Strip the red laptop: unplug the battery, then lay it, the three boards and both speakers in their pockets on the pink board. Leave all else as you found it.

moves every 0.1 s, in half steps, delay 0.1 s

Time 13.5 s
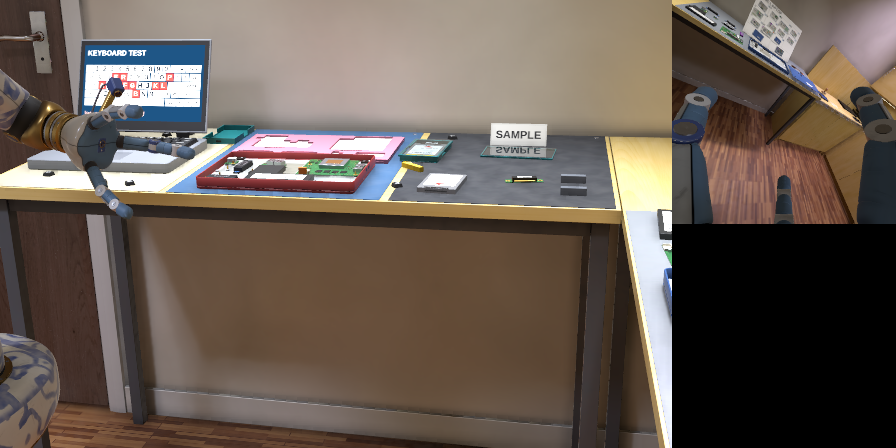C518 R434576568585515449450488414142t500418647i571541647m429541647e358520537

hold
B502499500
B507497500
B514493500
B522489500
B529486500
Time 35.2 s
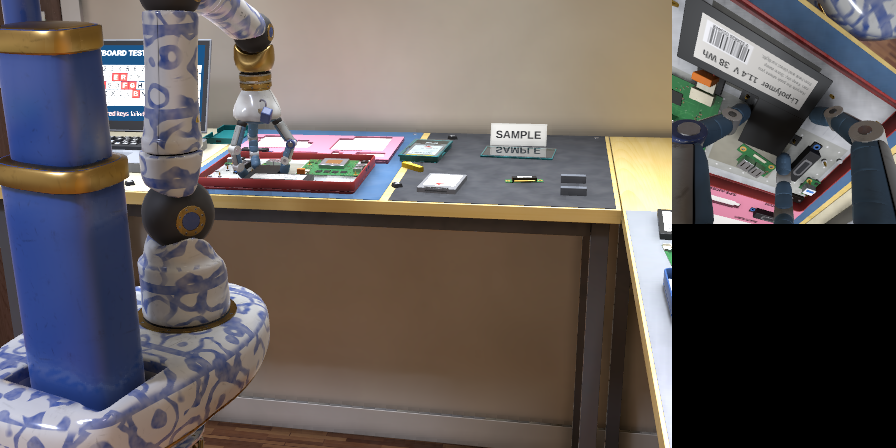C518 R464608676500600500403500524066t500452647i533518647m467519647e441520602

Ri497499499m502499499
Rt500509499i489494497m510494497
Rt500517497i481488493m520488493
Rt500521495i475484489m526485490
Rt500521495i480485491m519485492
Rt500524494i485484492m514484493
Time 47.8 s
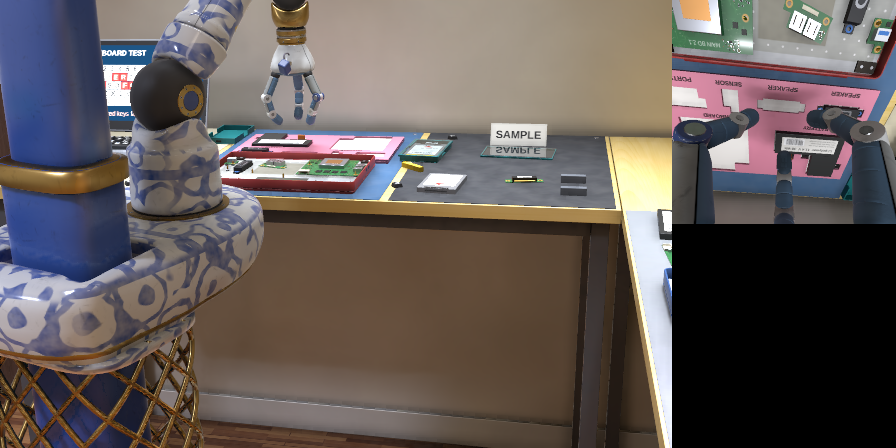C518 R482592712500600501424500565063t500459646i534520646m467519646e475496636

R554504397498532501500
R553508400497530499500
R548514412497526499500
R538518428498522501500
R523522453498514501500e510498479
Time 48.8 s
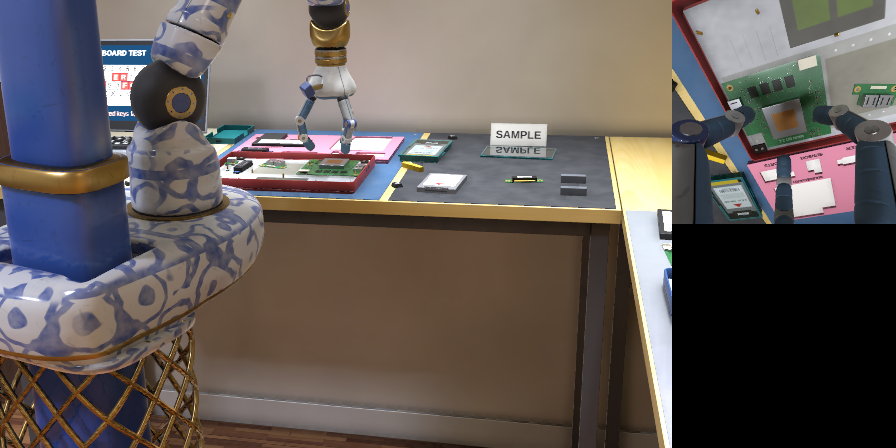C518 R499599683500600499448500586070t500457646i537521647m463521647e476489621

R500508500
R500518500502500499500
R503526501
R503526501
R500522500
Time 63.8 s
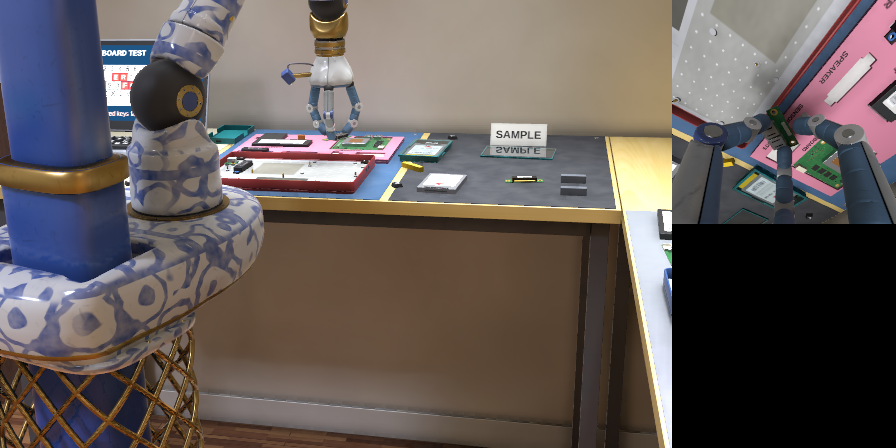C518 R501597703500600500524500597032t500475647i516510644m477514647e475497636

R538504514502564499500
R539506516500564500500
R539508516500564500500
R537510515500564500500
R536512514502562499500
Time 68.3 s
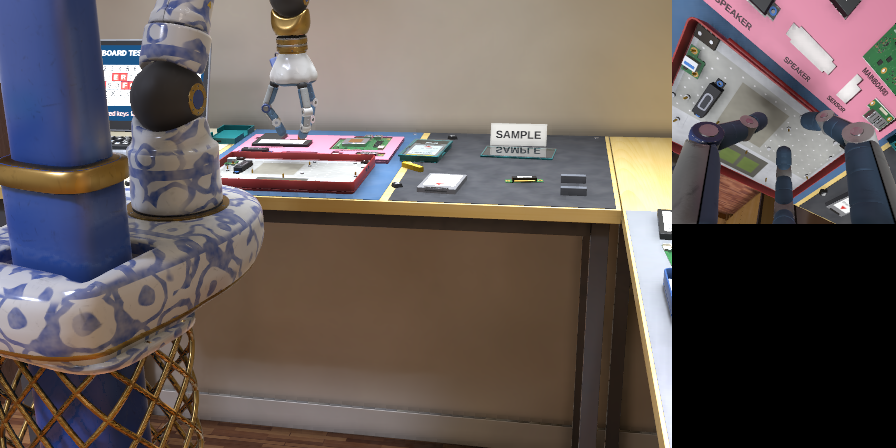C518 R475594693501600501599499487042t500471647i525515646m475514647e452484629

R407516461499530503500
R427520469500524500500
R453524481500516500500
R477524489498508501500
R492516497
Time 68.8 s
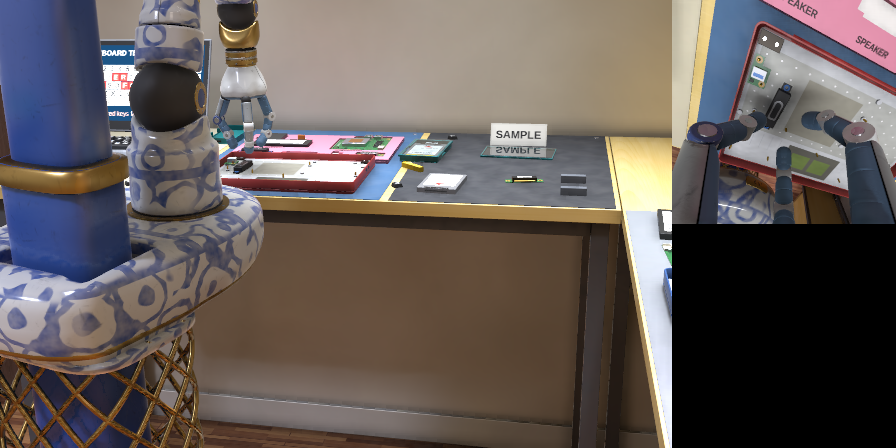C518 R456599685501600501594499466043t500470647i526515646m474515647e445482626

hold
hold
hold
R500508500
R500516500501500502500
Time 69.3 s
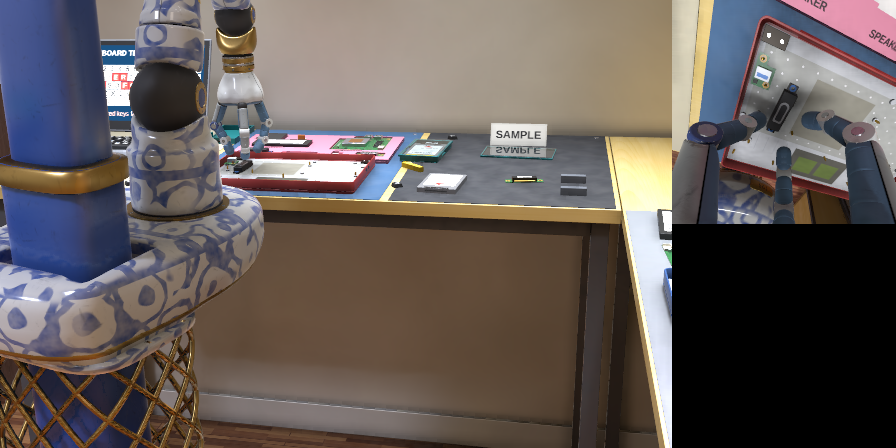C518 R455601685500600500594500465043t500470647i526515646m474515647e445482627

R500522500
R500524500
R498520501
R498516501
R500510500
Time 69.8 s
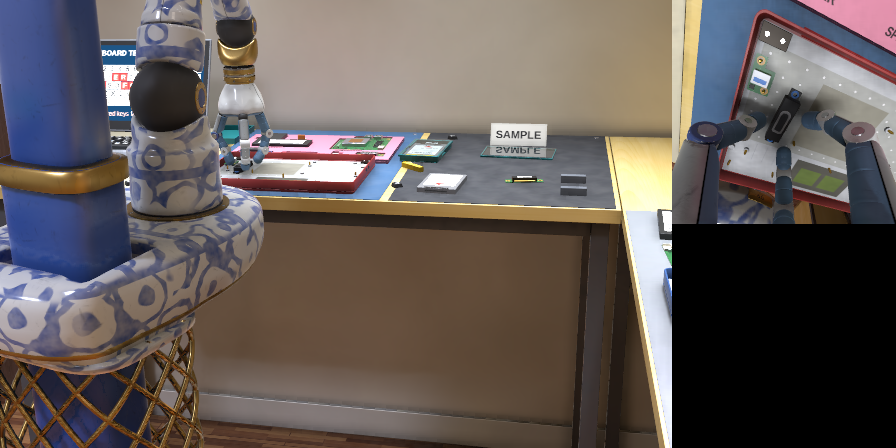C518 R455607685500600500594500465043t500470647i526515646m474515647e446484631

R500506500
hold
R500500500
Rt500503500i498499500m503499500
Rt500505500i496498500m505498500
Rt500505500m505497500
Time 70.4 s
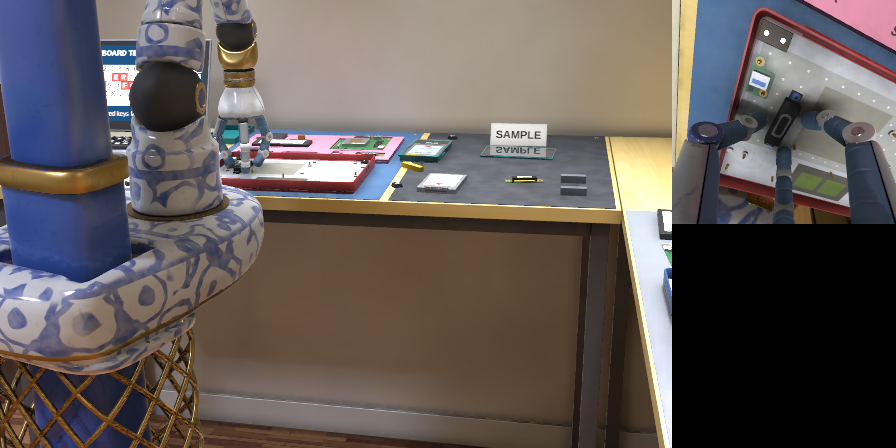C518 R455608685500600500594500465039t500473647i524514646m476514647e446484631

Rt500505500i496498500m505497500
Rt500505500i496498500m505497500
Rt500505500i496498500m505497500
Rt500505500i496498500m505497500
Rt500501500i496497500m505497500
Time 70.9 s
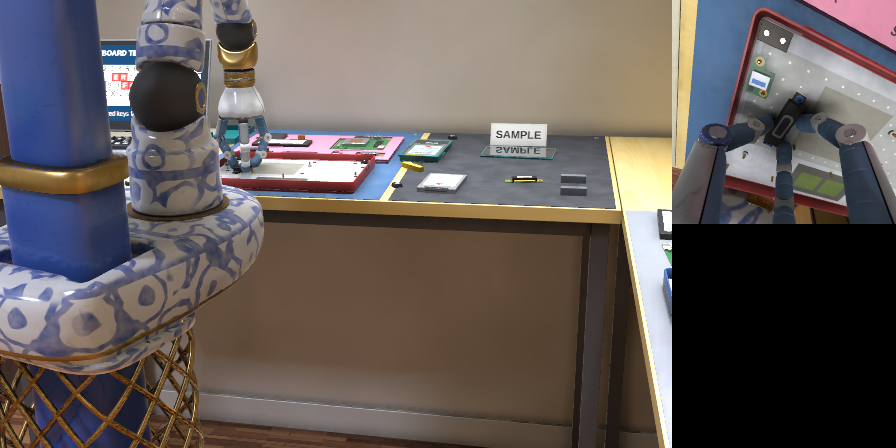C518 R455608685500600500594500465026t500479647i519512647m482511647e446484631

Ri496497500m500499499
Ri496497500
Rt500500499i495497500m499500499
Ri495496500
Ri494496499
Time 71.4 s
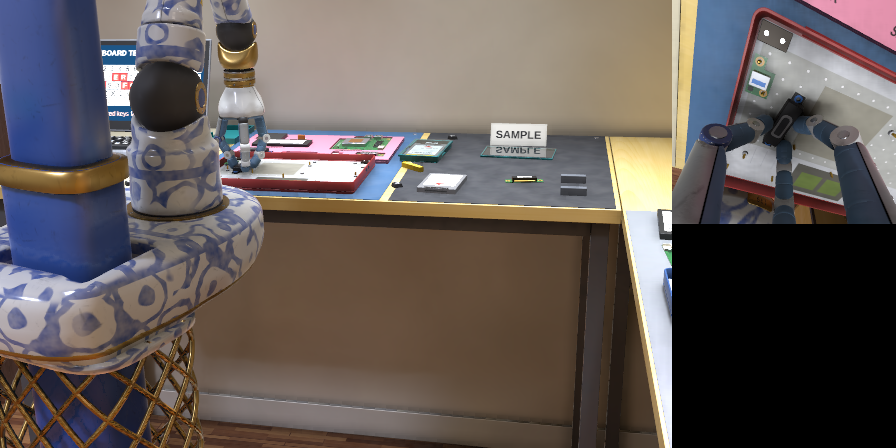C518 R455608685500600500594500465024t500478647i515510648m483510647e446484631

Ri494496499
Ri496497499
Rt500505498i496496497m504497498
Rt500506498i495496497m505497498
Ri495495497m505497498
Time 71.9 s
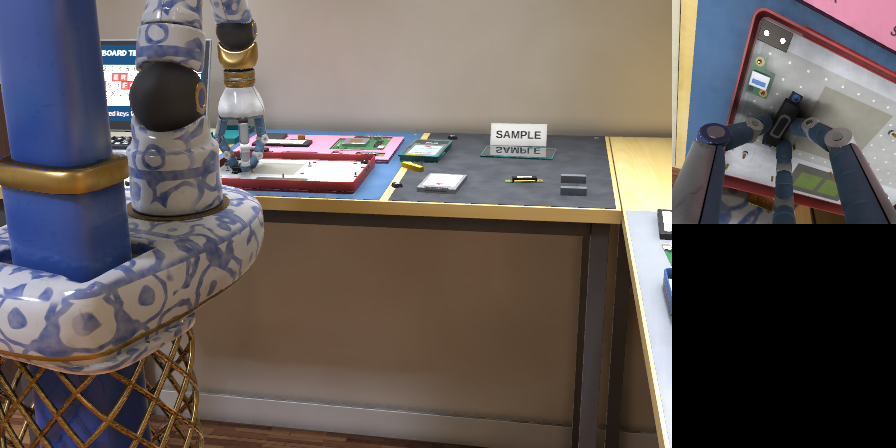C518 R455608685500600500594500465020t500478647i511508647m485509646e446484631

Rm503498499
Ri497495497m501498499
hold
R500498500
R500490500
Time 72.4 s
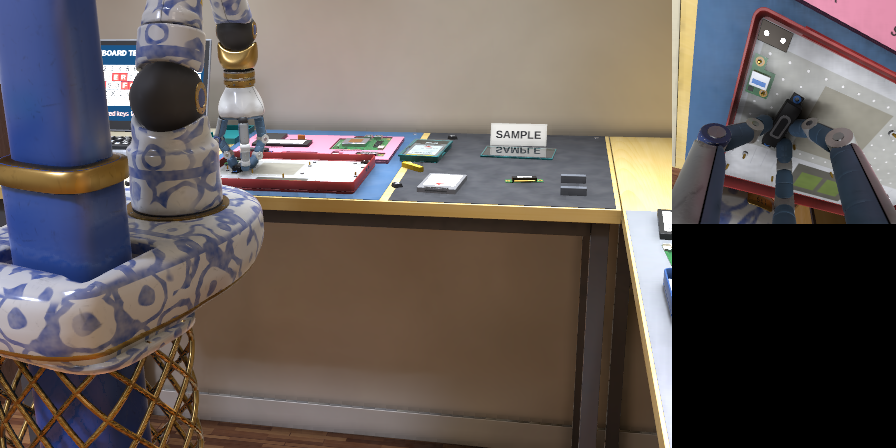C518 R455608685500600500594500465019t500478647i511508646m486509645e446484631

R503478501i498494498
R508466507502490499500
R514460515502476499500
R523464529500460500500i495496497m502498499
R532476538498446501500
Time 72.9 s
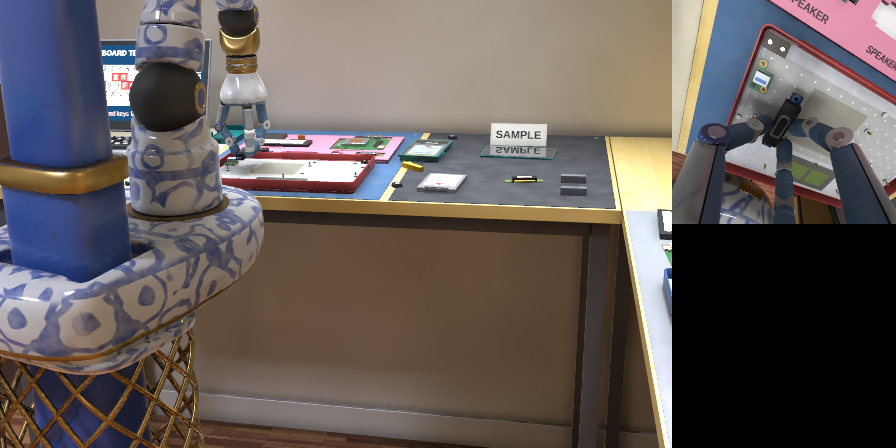C518 R458599688500600501598500481019t500478647i511508646m486508645e447483628

R537486542500440500500
R537490544500438500500
R537494544500438500500
R537496544500438500500
R537498542502436499500
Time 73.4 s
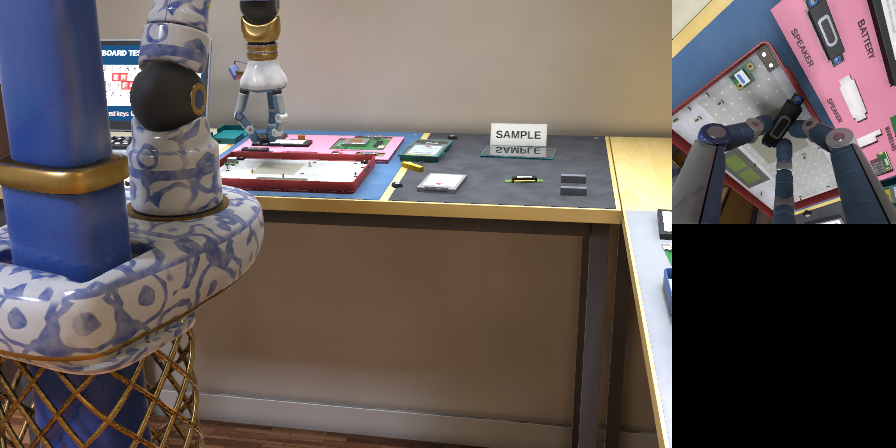C518 R468597700499600500593501535018t500478647i510508646m486508645e454487635

R537500542502436499500
R536504545502438499500
R537506544500438500500i497495498
R537510544500438500500e544534525
R537514542502440499500
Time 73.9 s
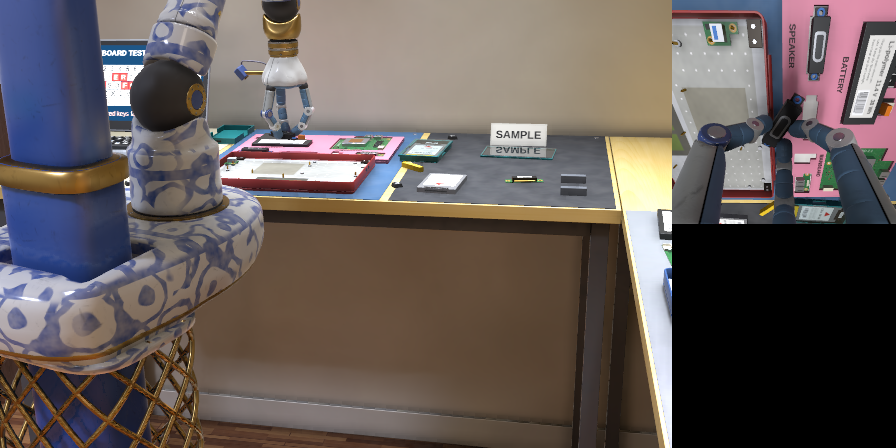C518 R477598712500600500559500581018t500478647i510508646m486508645e464495642

R531518536502446499500
R524522530502456499500
R516526519500472500500
R509524509500486500500
R504514503
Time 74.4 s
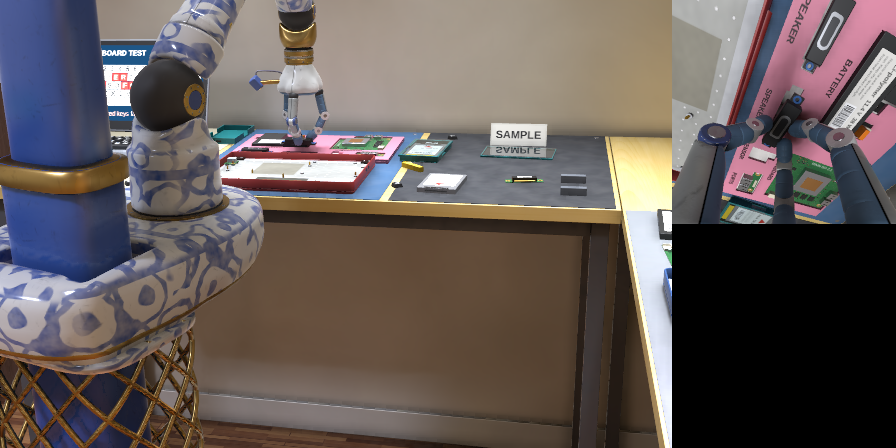C518 R483604718500600500529500596018t500478647i510508646m486508645e470503648

hold
hold
hold
R496502502502496499500
R496506504500490500500
R497508504500490500500
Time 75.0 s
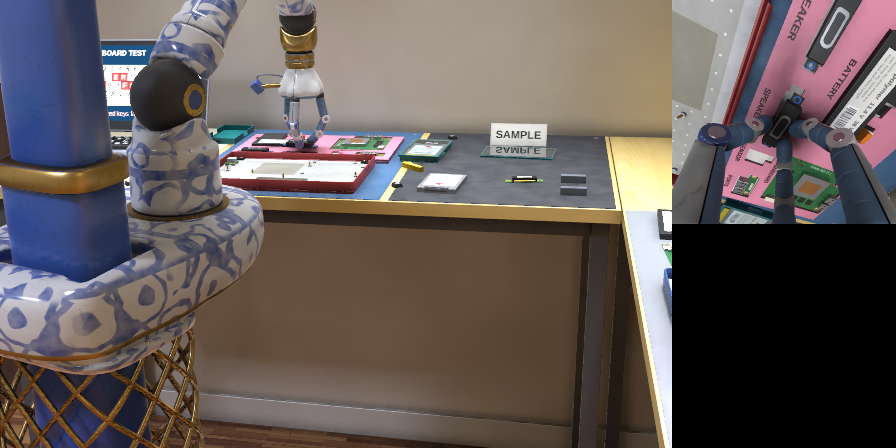C518 R482605718500600501527499596018t500478647i510508646m486508645e470503648

R499510503500494500500i497494498
R498508501
R498508501
R500506500i496496498
R502504499
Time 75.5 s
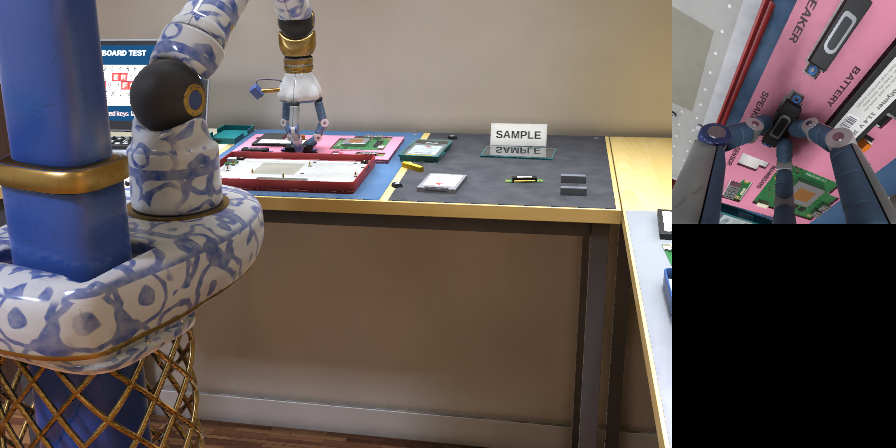C518 R482607719500600501523500597018t500478647i511508646m487508645e470505649

R500502500
R500502500t500504499i497497499m501499500
Rt500501500i499499500
R499500498t500499500i501500500m499500500
Rt500498500m499500500
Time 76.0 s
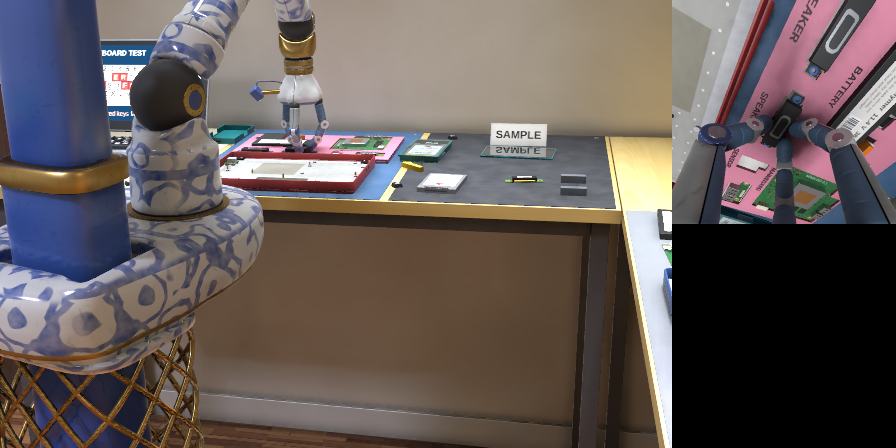C518 R482608719500600501523500597019t500478647i510509647m486509645e470505649

R500500500t500498500i502500500m498501500
Rt500497500i503501500m497501500
Rt500496500i504502500m496502500
Rt500495500
Rt500497500
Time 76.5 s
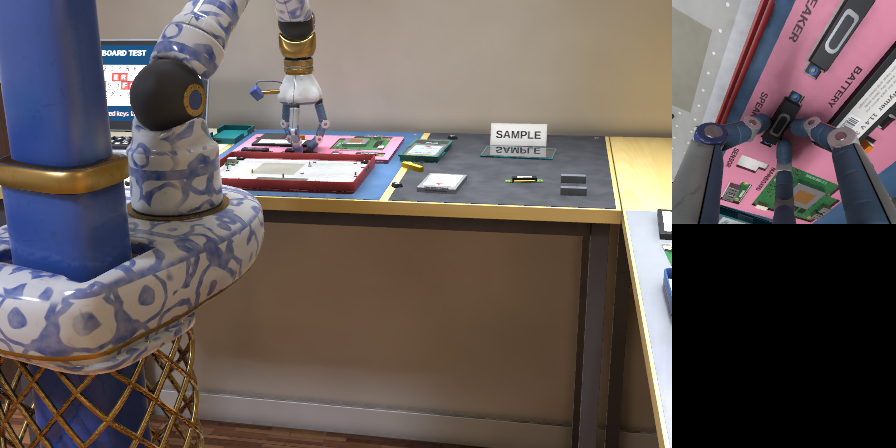C518 R482608719500600500523500597026t500474647i514510647m483510645e470505649

Rt500499500
hold
R500498500
R500496500
Rt500502500i504502500m499501500
Rt500503500i506502500m498501501
Rm497501501
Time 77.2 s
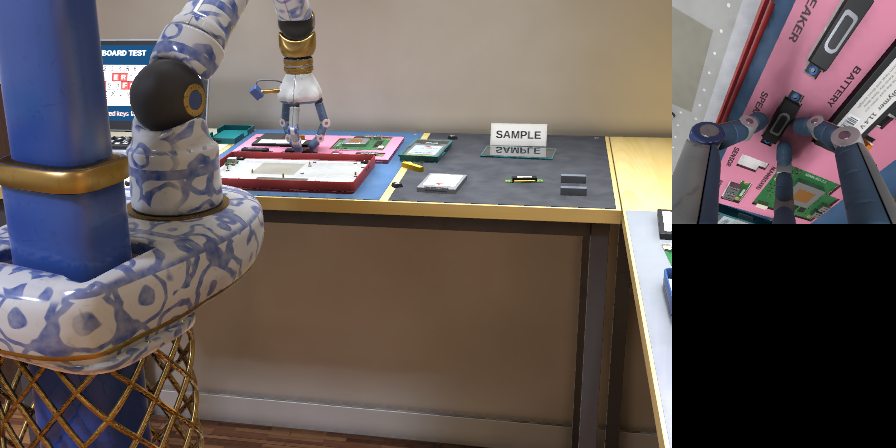C518 R482607719500600500523500597030t500473647i516512647m481511645e470504649

Rt500502500
R500496500i502500500
R500482500
R496466497500502500500
R481452485500512500500
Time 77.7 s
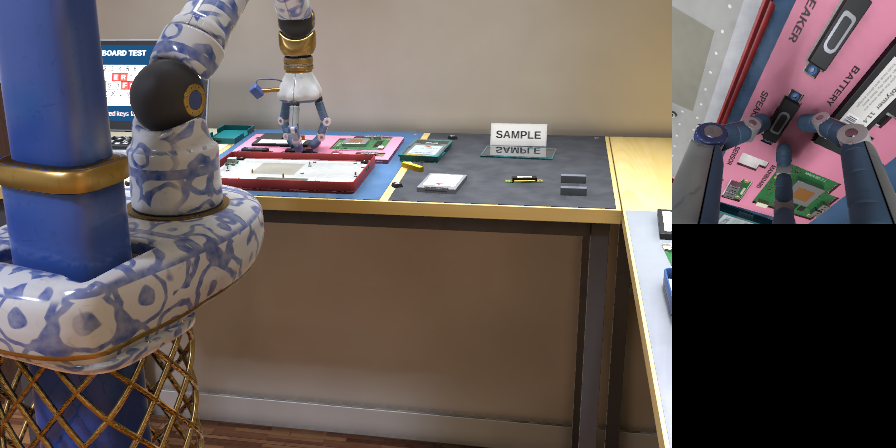C518 R482605719500600500524500597033t500475647i521513647m479512646e470503648

R462450472501526502500t500503500i498498500m502499500
R444456463501540502500t500504499i496498499m503498499
R436472456498546501500t500514494i483490492m516491492
R432484453498548501500t500503500i497499500m503499500
R430492452500548500500t500509496i489494494m511494495
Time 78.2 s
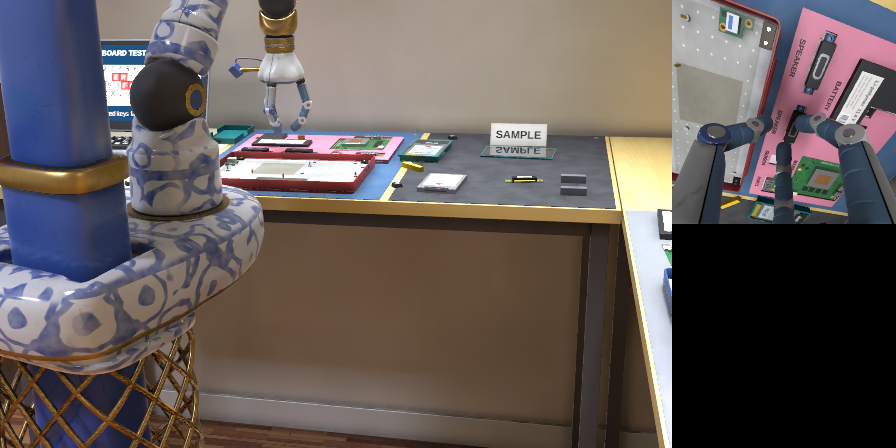C518 R470595710500600501551499586015t500483644i513507643m487508643e459491638

R431500451500548500500t500495503i506504504m494503504
R433506455498548501500
R443514461498542501500i507504504
R453518468498534501500
R470522479499522503500
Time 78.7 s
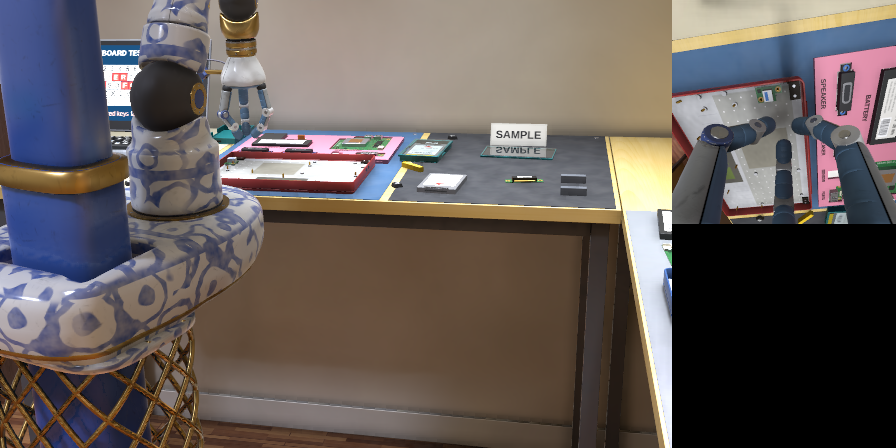C518 R453597699500600501581499558023t500480646i516510646m483509646e450485632

R485522492501510502500
R495514498
R497504499500500500500
hold
hold
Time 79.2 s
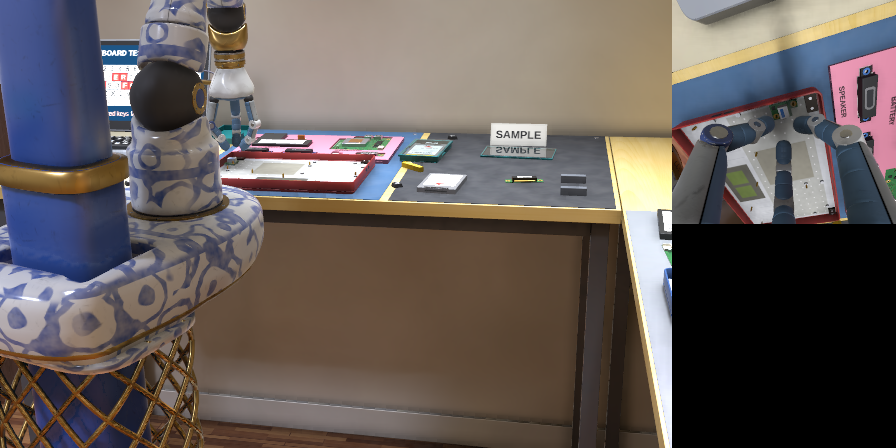C518 R450600697500600501585500552024t500480647i517510646m483510646e449486633

R500508500
R502518499
R503522501
R500524500
R500520500
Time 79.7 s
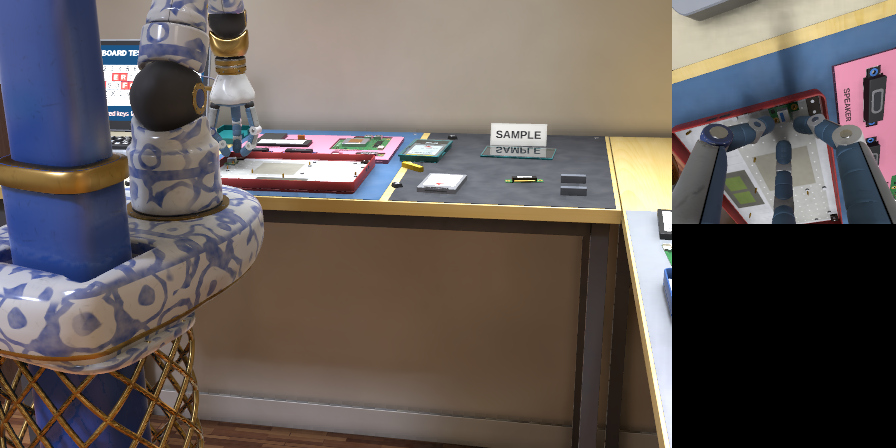C518 R450604697499600501585500552024t500480647i517510646m483510646e450487636

R500516500
R501510502
R500506500
hold
Rt500502500i498498500m502499500
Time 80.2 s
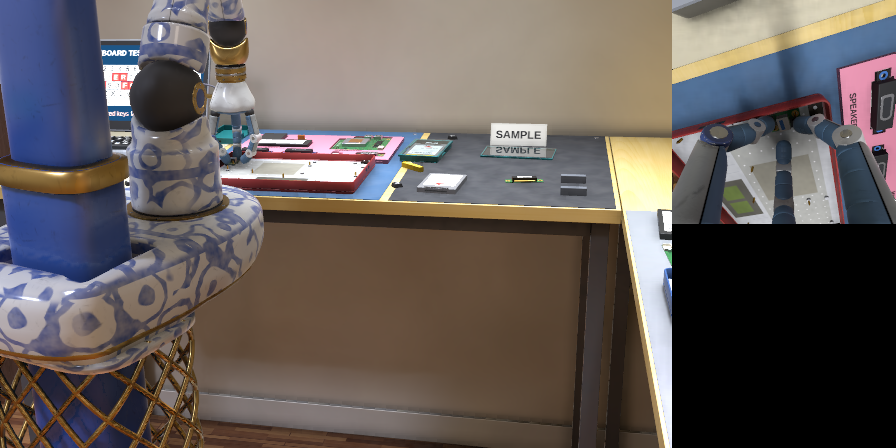C518 R450607697499600501585500552023t500480646i517510646m483510646e450488637

Rt500504500i496497500m504498500
hold
Rt500504500i496498500m504498500
Rt500504500i501500500m504498500
Rt500504500m504498500
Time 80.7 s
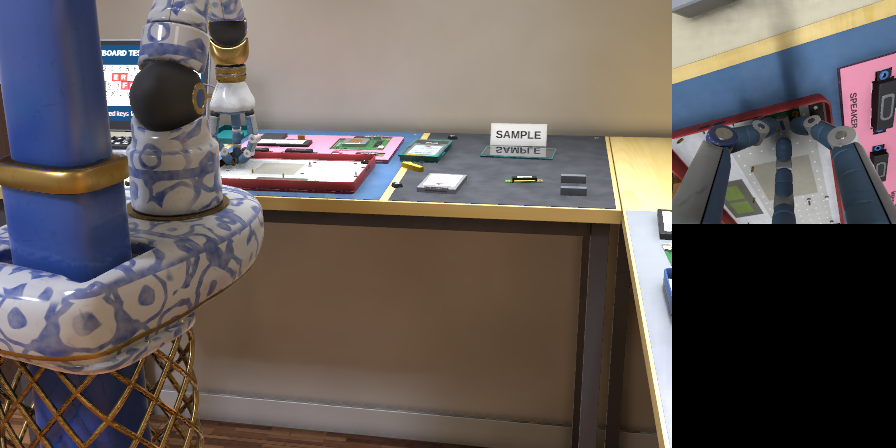C518 R450607697499600501585500552015t500485646i514508647m487507646e450488637

Rt500499500m504498500
Rt500501499i496497498m502499499
Rt500502499i492495497m503498498
R498500501t500504499i493496498
Ri495497498
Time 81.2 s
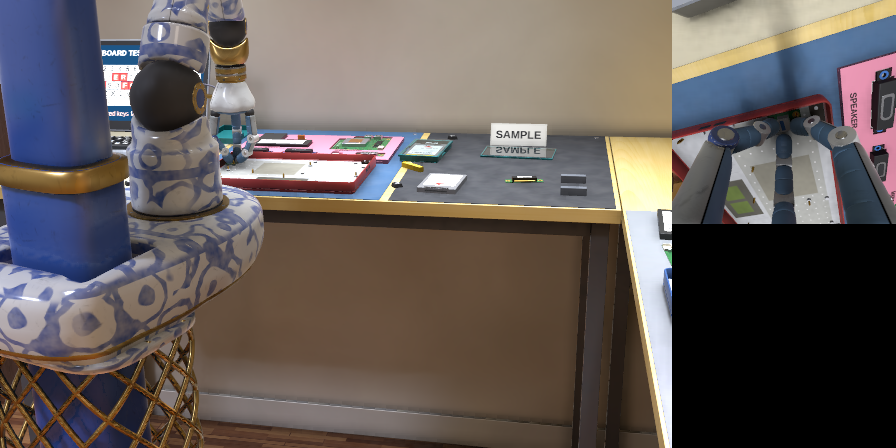C518 R450607697499600501585500552010t500486646i513508646m492505645e450488637

R497500499t500503499i497497499
Rt500502499i497496498
hold
hold
R501500502498492501500
R501500502498484501500
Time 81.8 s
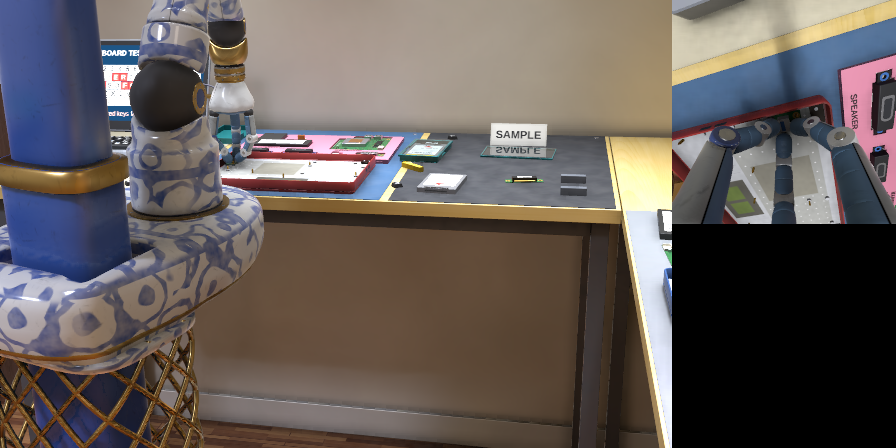C518 R450607697499600501584500554009t500486646i513508647m492504645e450488637

R501498502500488500500
R500496500
R500492500i498496499
R500490500
R500486500
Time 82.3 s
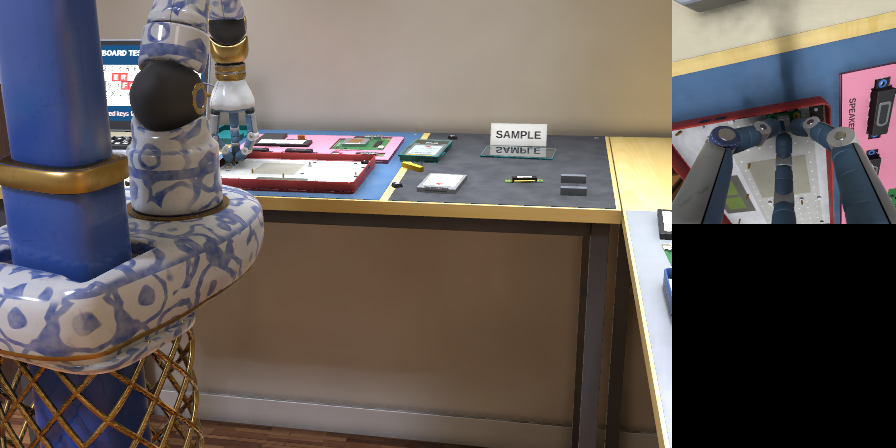C518 R450606697499600501581500558009t500486646i513508647m492504645e450488637

R503480501
R522468505
R548462512500498500500i498495498
R582466522
R605478528500498500500
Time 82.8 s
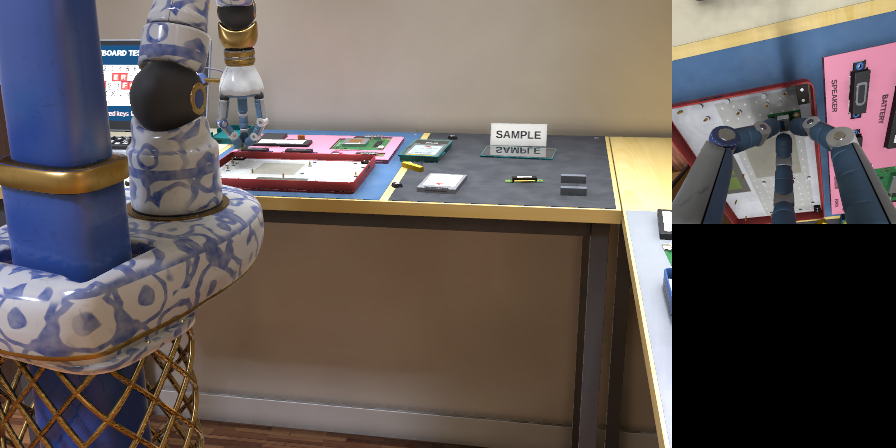C518 R459598700499600501581500559009t500486646i513508647m492504645e453487634

R619490533500496500500
R622498531t500504498
R621506532499496498500
R618514531e562546530
R603524527
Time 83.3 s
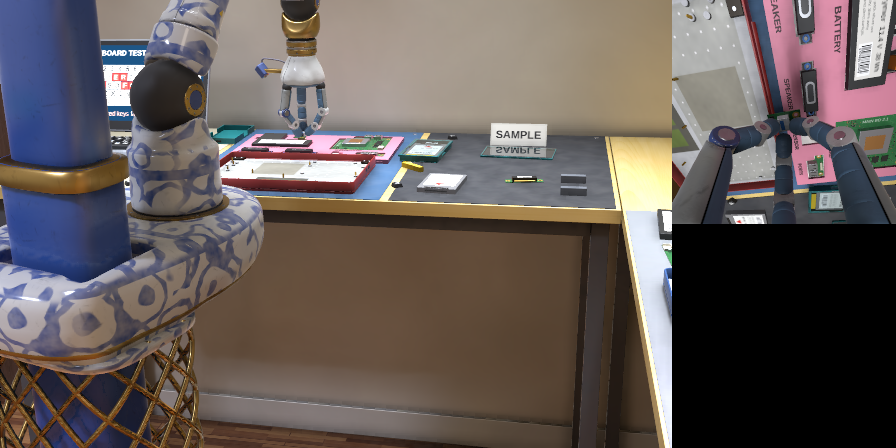C518 R490598708499600500579501562009t500486646i513508647m492504645e467496641

R581530520502498499500
R546532513
R521528507
R505516502
hold
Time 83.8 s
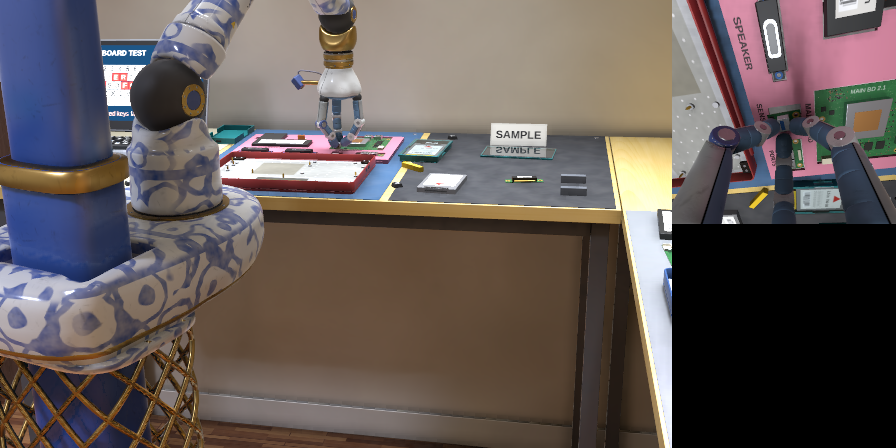C518 R502605712499600500578500562009t500486646i513508647m492504645e475504645

hold
hold
hold
R500504500500504500500
R500510500500508500500
R500512500
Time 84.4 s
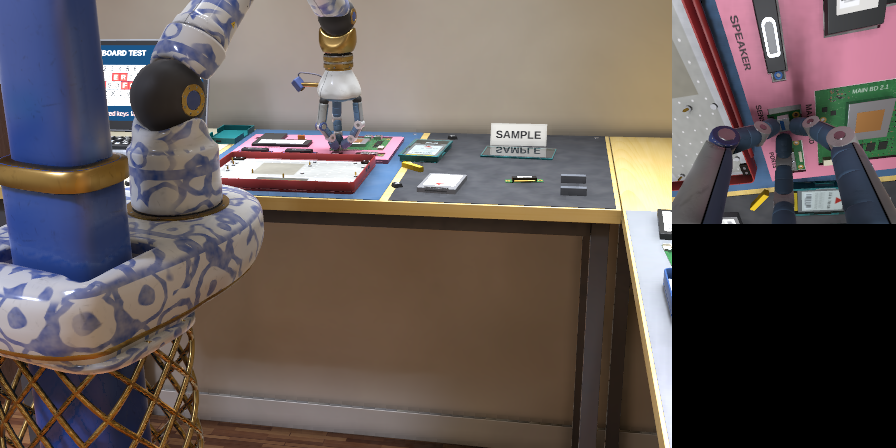C518 R502606711499600500580500560009t500486646i513508647m492504645e475504646

R498510501
R498506501
R500504500
R499504498
Rt500503499i498496499
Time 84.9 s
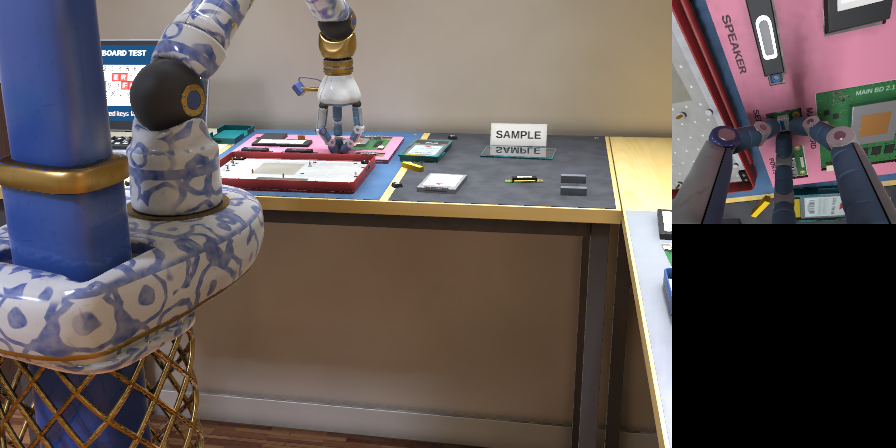C518 R502608712499600501580500559009t500486646i513508647m492504645e475504646

R500500500t500501500i499499500
Rt500499500i501500500
R500498500t500499500i502501500m499501500
Rt500498499i503501500m498501500
Rt500498499i503501500m497502500
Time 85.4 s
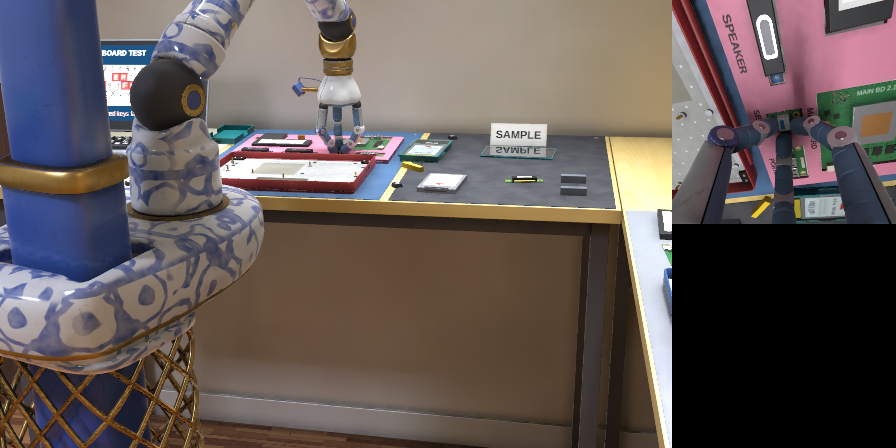C518 R502608711499600501580500559012t500485646i514509647m492505645e475504646

R500500500t500495500i504502500m493504501
Ri503502500m493504502
Rm494504502
Rm496502501
hold
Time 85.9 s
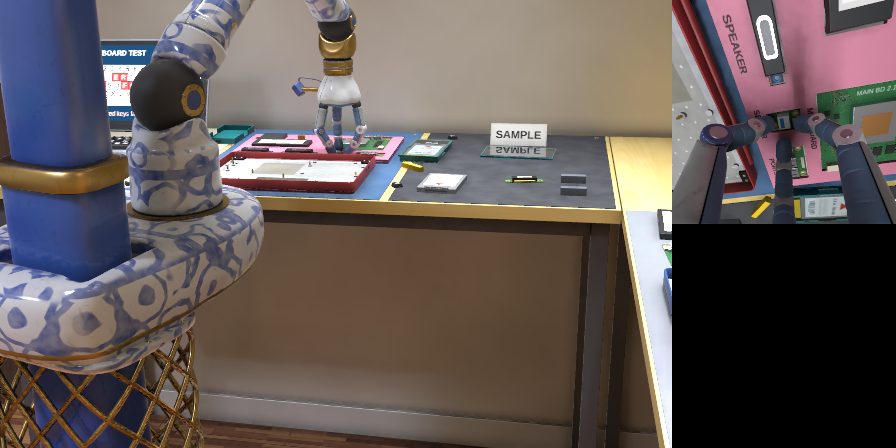C518 R502608712499600501580500559024t500480646i518510647m484509646e475504646

R502498499m498501500
R502496499
hold
hold
hold
R500486500
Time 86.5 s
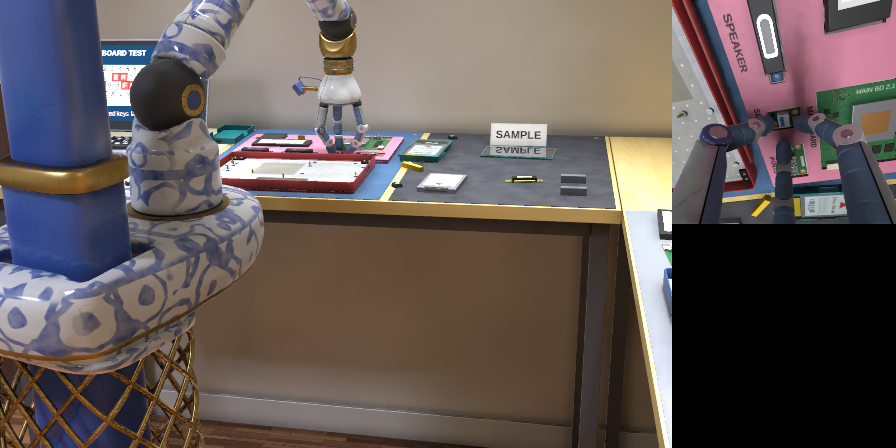C518 R502607711499600501580500559025t500480646i518511647m482510646e475504646

R500466500
R500438500502502499500
R497420499505508497500t500497500i502501500m497502500
R494410496513516494500t500491500i507504500m493505500
R489410492520524490500t500486500i512507500m488507500
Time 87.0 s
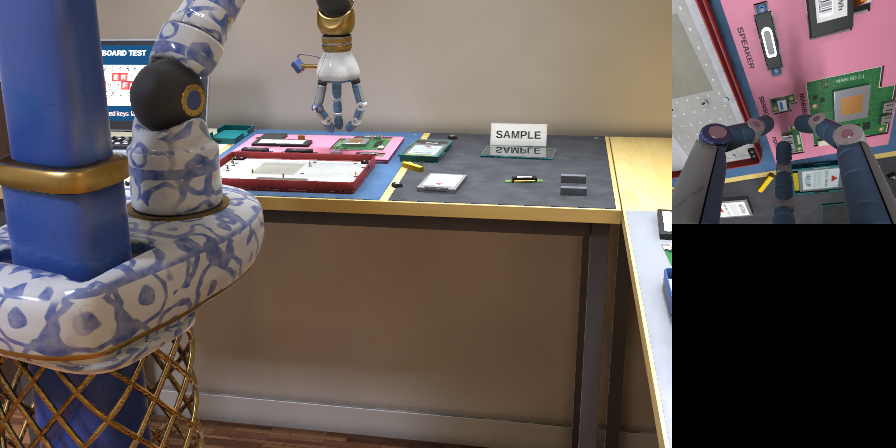C518 R502591711502600505584496555030t500477646i520512647m480512646e470496640

R486422489530532488500t500483500i515509500m485509500
R485440487535536489500t500482500i516509500m483509500
R483456488538540492500t500482500i517510500m483510500
R483468488541542493500t500482500i517510500m483510500
R483480488545540496500t500482500i517510500m483510500
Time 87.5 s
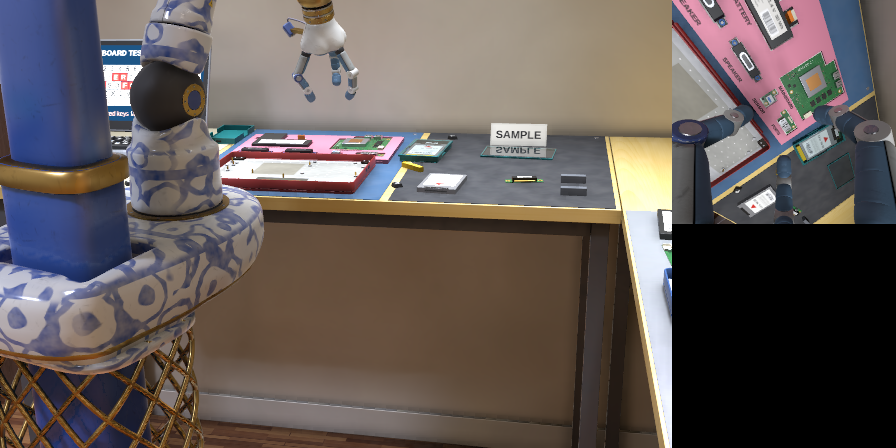C518 R498576709517593533595476519083t500450647i542525647m457525647e456482622

R483488488547536499500t500482500i517510499m483509500
R486498489540530500500t500482500i517509499m483509500
R488504493532524502500t500480500i517509500m484509500
R491510495523516502500t500485500i513508500m487508500
R496512496514510502500i508505500
